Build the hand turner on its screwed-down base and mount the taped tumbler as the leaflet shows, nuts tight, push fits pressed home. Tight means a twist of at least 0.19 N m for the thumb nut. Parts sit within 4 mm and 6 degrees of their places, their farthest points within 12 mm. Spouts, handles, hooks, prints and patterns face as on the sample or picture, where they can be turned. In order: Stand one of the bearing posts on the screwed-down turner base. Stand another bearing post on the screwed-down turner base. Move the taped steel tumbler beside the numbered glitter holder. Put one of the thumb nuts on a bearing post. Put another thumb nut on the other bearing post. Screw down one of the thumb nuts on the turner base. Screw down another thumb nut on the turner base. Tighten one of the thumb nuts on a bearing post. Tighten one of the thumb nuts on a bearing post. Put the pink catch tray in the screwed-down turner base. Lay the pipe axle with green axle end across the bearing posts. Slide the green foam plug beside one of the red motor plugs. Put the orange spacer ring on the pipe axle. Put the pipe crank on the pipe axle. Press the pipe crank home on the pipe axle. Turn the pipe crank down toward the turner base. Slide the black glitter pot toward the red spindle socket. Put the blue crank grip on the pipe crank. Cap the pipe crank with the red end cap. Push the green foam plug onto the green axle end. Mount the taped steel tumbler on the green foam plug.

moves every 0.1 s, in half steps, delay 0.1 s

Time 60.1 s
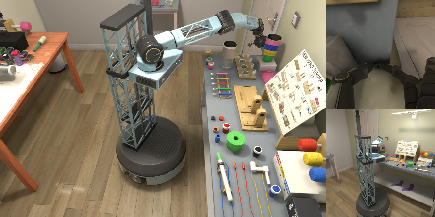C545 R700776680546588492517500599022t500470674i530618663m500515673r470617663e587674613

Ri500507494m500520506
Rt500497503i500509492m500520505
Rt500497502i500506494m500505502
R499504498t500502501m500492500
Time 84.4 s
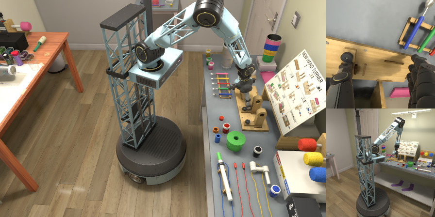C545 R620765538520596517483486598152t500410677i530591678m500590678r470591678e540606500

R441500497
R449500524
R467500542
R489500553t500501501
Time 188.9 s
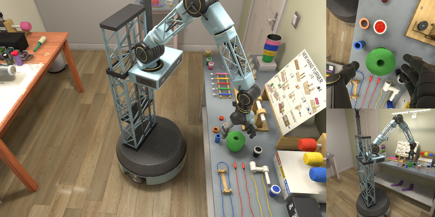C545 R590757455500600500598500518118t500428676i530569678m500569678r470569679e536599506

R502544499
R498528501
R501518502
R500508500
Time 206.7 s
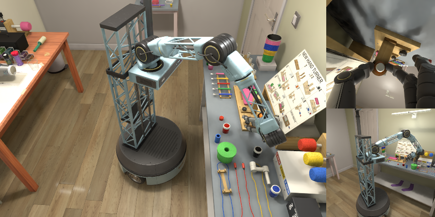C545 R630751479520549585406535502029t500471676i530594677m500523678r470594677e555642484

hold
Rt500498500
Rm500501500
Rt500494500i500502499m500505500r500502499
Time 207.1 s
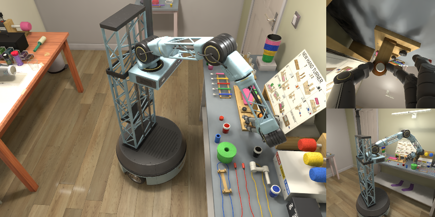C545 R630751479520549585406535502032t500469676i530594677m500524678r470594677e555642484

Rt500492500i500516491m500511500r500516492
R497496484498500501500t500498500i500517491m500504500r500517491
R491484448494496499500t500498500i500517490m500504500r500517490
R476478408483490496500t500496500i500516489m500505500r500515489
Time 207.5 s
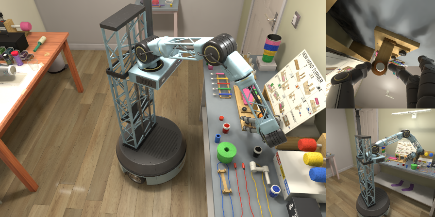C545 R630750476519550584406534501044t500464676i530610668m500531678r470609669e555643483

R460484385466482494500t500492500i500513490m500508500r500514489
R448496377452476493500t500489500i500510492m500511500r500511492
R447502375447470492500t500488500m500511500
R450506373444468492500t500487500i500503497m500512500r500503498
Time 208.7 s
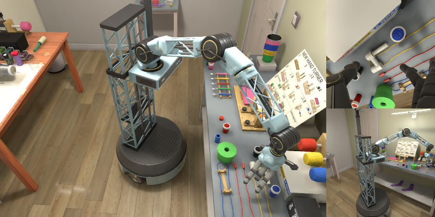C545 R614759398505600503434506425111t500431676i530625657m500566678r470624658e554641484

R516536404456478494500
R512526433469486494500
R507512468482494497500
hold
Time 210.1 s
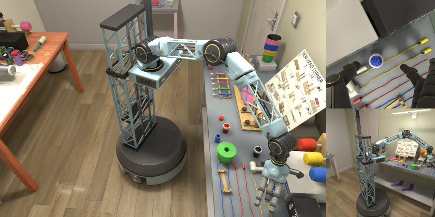C545 R617765383508598482443489418111t500432676i530625657m500566678r470623658e556645483

R503524503
R504532505499498498500
R498532504
R491526505
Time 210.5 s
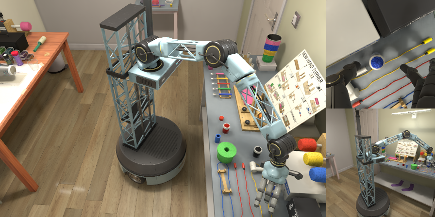C545 R617770384509598481444489418111t500432676i530625657m500566678r470623658e557647483

R478512505
R471506509
R465500508
R465498508
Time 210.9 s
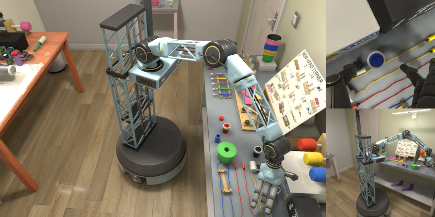C545 R613773385509598481444489418111t500432676i530625657m500566678r470623658e555644483

R466498510
R466498510
R469496510
R472490507
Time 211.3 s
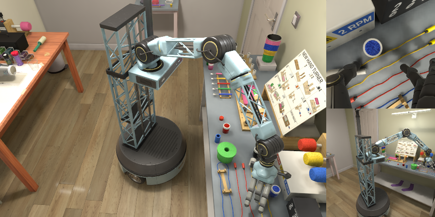C545 R606772387509598481444489418111t500432676i530625657m500566678r470623658e553639483

R484472506501500502500
R499452506
R515450519507502505500
R528460537514506507500
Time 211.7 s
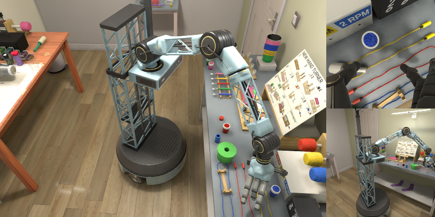C545 R604766388509598481444489418111t500432676i530625657m500566678r470623658e552634486

R540480558519508510500
R544492570522510511500
R537502560519508510500
R525500539514506507500
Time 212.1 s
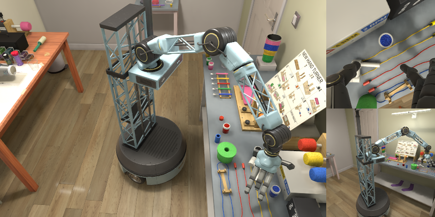C545 R611762400502600494439496421111t500432676i530625657m500566678r470623658e557636489

R511502520
R504500507504502502500
hold
hold
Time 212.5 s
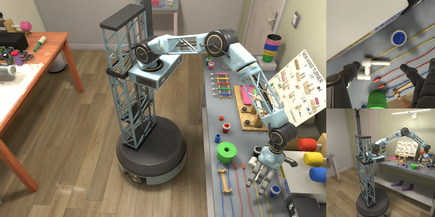C545 R613762404499600498438498422111t500432676i530625657m500566678r470623658e558638490

hold
R498506507
R499516514
R498532520
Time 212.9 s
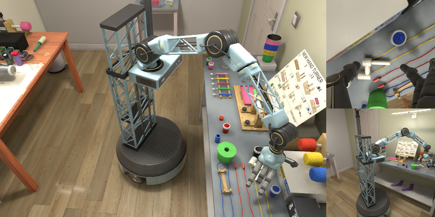C545 R613763404499600499438498422111t500432676i530625657m500566678r470623658e558638490

R499542521
R499548514
R501542507
R500530500
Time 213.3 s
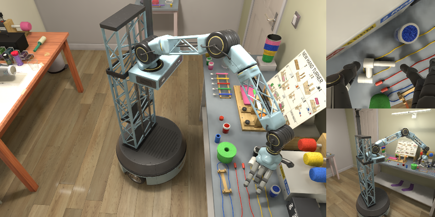C545 R613771408499600499438498422111t500432676i530625657m500566678r470623658e560641490

R500520500
hold
hold
hold
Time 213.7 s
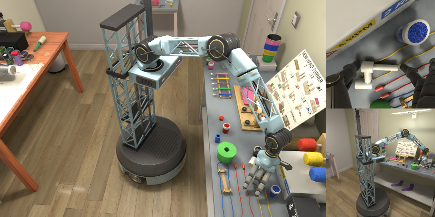C545 R613775408499600499438498422111t500432676i530625657m500566678r470623658e561642489

R500500500500502500500t500502500m500498500
Rt500506500m500495500
Rt500509500m500492500
Rt500511500m500490500
Rm500489500
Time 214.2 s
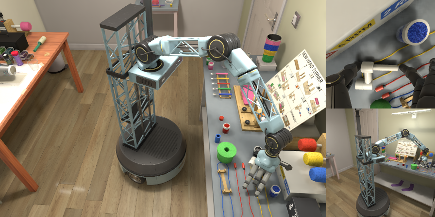C545 R613775408499600499437498422100t500437676i530625657m500560678r470623658e561643489

Rt500503500m500499500
Rt500498500i500498502m500493500r500500499
Rt500503501i500493506m500486500r500497503
Rt500508501m500480499r500493506
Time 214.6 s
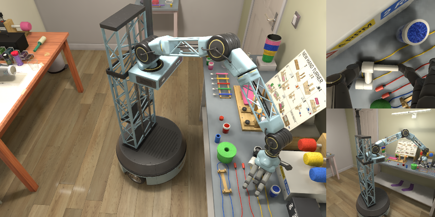C545 R613775408499600499437498422094t500438676i530623658m500556678r470621661e561642489

R500494500i500492506m500483499r500492506
R500482500t500515499i500492506m500481498r500491507
R498462501i500492506m500481498r500493505
R500438503i500492505r500493505
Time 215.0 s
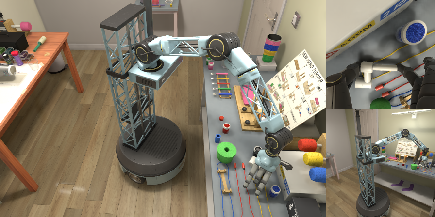C545 R613772408499600499437498422092t500439676i530613666m500555678r470612668e560640490

R492426525t500513500i500492505m500480498r500496503
R480426561i500492505r500496502
R477438586490498498500i500492505r500499500
R486450587476500493500i500492505
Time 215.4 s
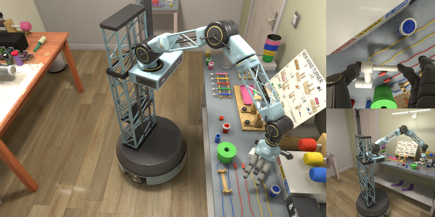C545 R610758417500600496437497422092t500439676i530604672m500555678r470604673e557624500

R498464577464500488500e492404607
R504476559459498482500e487418594
R507482546458494477500e488436580
R508486538460494473500
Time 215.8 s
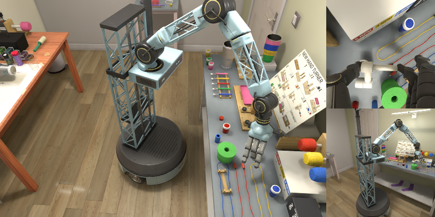C545 R611752429512595470437484424092t500439676i530599675m500555678r470602674e555607518

R514486535466490468500
R515486534471484462500
R515486531476480458500e430466449
R514488527483482460500e430480434
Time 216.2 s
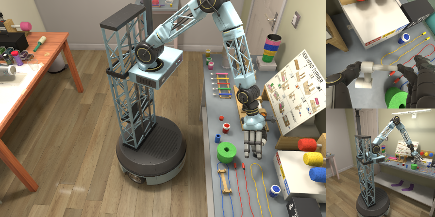C545 R614749435537580453440482422092t500439676i530598675m500555678r470602674e547599519

R518490524492482465500e437492427
R514492514499484467500e446500428
R513494513502484467500e457508435
R513496515500484469500e467514441
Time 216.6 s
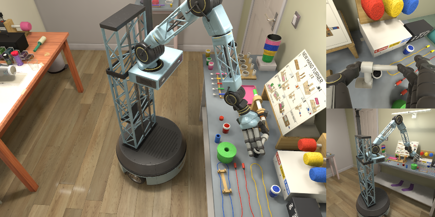C545 R617747439559567455445492417092t500439676i530598675m500555678r470602674e537598508

R514494514502480465500e476524442
R517494514507476455500e485536435
R518494516512472449500e481552417
R521496519515468443500e472572394
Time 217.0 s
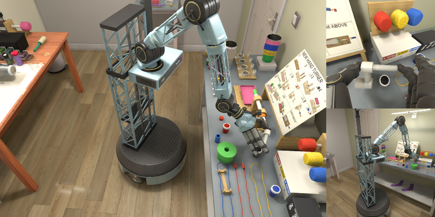C545 R621745443581549467458508409092t500439676i530598675m500555678r470602674e534604496

R522494518520466439500
R520496518521468441500
R516498523517474452500e464592400
R513502525510482468500e477568434
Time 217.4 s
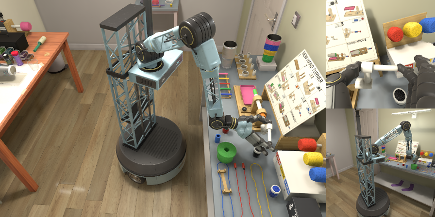C545 R626743448598518490485530406092t500439676i530598675m500555678r470602674e527621475

R507502521
R503504510
hold
R499502498502500499500
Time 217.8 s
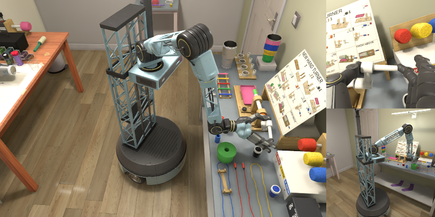C545 R627744451599512494490532406092t500439676i530598675m500555678r470602674e526625472

R499500498
hold
hold
R500500503499500496500
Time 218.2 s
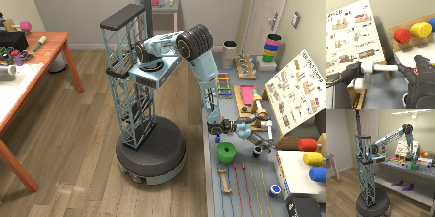C545 R627744451599512494490533406092t500439676i530598675m500555678r470602674e526626471

R501500507496502493500
R501502507496502493500
R501500507
R501500507
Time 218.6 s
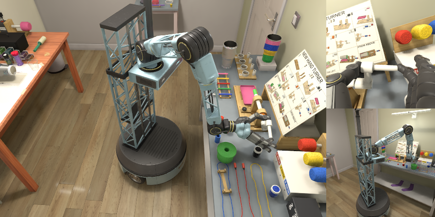C545 R627744453599508493491531405092t500439676i530598675m500555678r470602674e526628470

R499498508
R501498507
R500496503
R500494500
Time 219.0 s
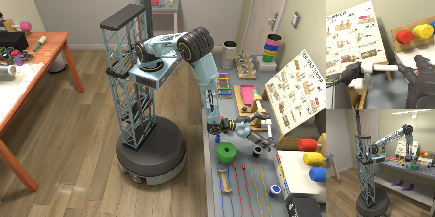C545 R627744454599508493491531405092t500439676i530598675m500555678r470602674e527628470

R499492498
hold
R500498500
R501494504493500501500
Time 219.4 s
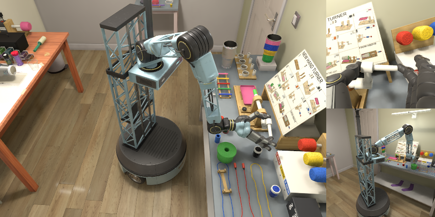C545 R627743454599508493491531405092t500439676i530598675m500555678r470602674e526627471

R502488512486500501500
R501480517476500502500
R502478522470500501500
R502476522466500502500
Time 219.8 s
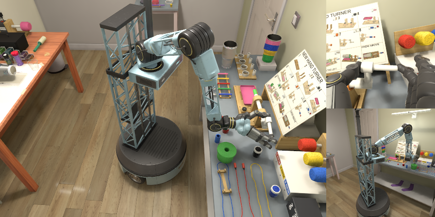C545 R627740456599508491490516402092t500439676i530598675m500555678r470602674e528623474

R501478523468500503500
R500484518476500502500
R500490513487500500500
R500496513
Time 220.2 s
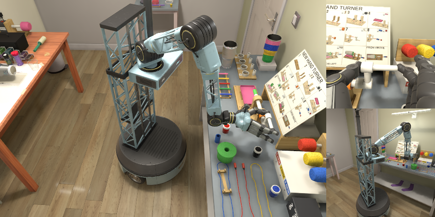C545 R627736460599508490490499401092t500439676i530598675m500555678r470602674e530620479

R503498516500500500500
R503500516
R502500512
hold
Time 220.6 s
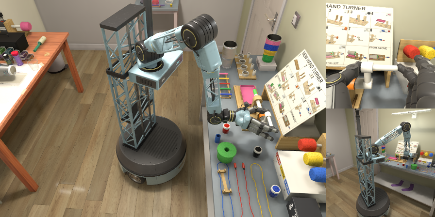C545 R628736463599508490490499401092t500439676i530598675m500555678r470602674e531619480

hold
hold
R500500500500500500500t500508500m500489500r500504498
Rt500501500m500499500r500501500
Rt500499500m500501500
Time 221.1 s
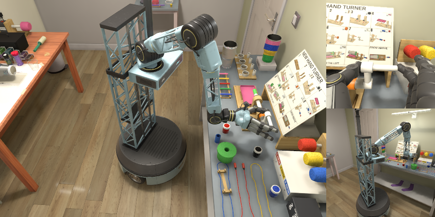C545 R628736463599508490490498401094t500439676i530598675m500556678r470603673e531619480

hold
Rt500499500m500501500
Rt500499500
Rt500494500i500505497m500505500r500506497
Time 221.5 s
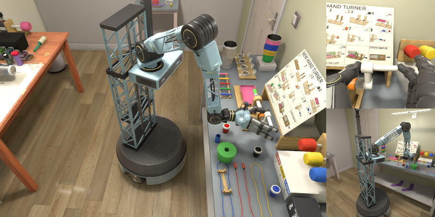C545 R628736463599508490490499401097t500438676i530598675m500558678r470600675e531619480

Rt500488500i500515491m500513500r500509495
Rt500485500i500520487m500515500r500513491
Rt500486500i500518487m500514500r500516488
Rt500487500i500512491m500511500r500510492
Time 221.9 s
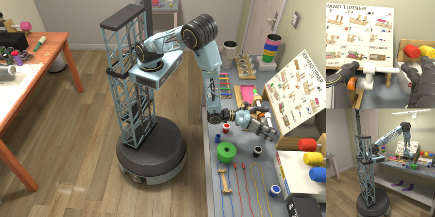C545 R628736463599508490490499401125t500424676i530616664m500572678r470610669e531619480

Rt500489500i500508494m500509500r500509493
Rt500494500
Rt500498500i500502498r500506495
Rt500501500i500502498r500505496
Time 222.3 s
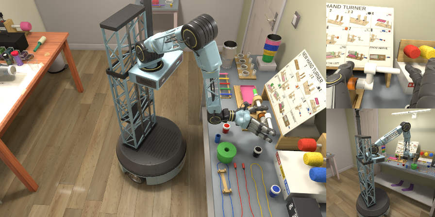C545 R628736463599508490490499401143t500414676i530622659m500581678r470616665e531619480

Rt500502500r500505496
Ri500503497r500505496
Rr500505496
Rr500505495
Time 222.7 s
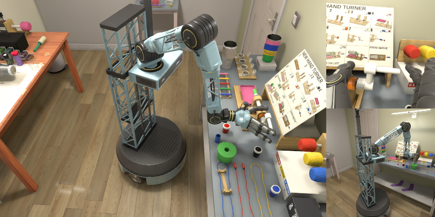C545 R628736463599508490490499401142t500416676i530622659m500581678r470621661e531619480

Ri500504496
Rr500504496
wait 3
R488490505
R463472515503498503500r500505496
